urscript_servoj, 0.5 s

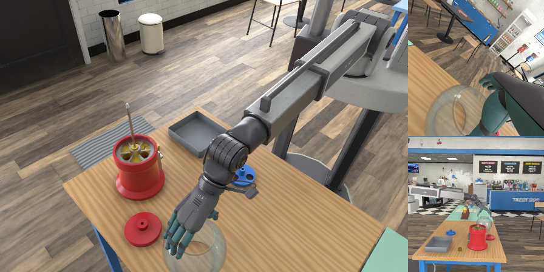R joints 14 84 218 0 -47 -1, 836 -176 161, 0 0 -100, 97 -23 0, 93, tips 14 -21 116, 21 115 112, 4 116 116, -13 116 113, -28 109 93. Torso joints 692. Base. Camera 1153 -5 835, -65 -34 -68, -49 87 3
servoj([0.2410, 1.4690, 0.218, 0.0078, -0.8232, -0.0114])
rq_move(0)
set_thumb([0.014, -0.021, 0.116])
set_index([0.021, 0.115, 0.112])
set_middle([0.004, 0.116, 0.116])
set_ring([-0.013, 0.116, 0.113])
set_little([-0.028, 0.109, 0.093])
set_torso([0.692])
set_base([0.000, 0.000, 0.0000])

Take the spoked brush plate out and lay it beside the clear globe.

servoj([0.2410, 1.5025, 0.216, 0.0075, -0.8564, -0.0110])
set_thumb([0.015, -0.021, 0.116])
set_index([0.021, 0.114, 0.112])
set_ring([-0.013, 0.117, 0.112])
set_little([-0.028, 0.112, 0.091])
